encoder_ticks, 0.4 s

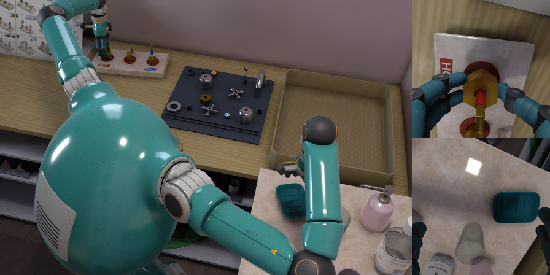R joints 10 94 42 127 -67 111 166, 303 -382 254, 0 1 -100, 50 87 0, 126, tips 0 -75 146, 12 74 147, -12 74 147. L joints 46 103 -53 62 -64 71 17, 373 707 70, 0 -1 -100, 70 71 0, 32, tips 0 24 145, 12 -25 146, -12 -25 146. Torso joints 424. Base. Camera -335 -725 1187, 46 51 -73, 75 -66 1
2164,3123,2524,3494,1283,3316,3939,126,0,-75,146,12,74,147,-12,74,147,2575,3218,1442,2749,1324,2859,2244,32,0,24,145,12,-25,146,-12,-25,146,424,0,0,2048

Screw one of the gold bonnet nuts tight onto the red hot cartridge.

2163,3120,2526,3493,1282,3318,3938,126,0,-75,146,12,74,147,-12,74,147,2544,3222,1476,2762,1317,2856,1666,14,0,10,140,12,-12,143,-12,-11,143,424,0,0,2048
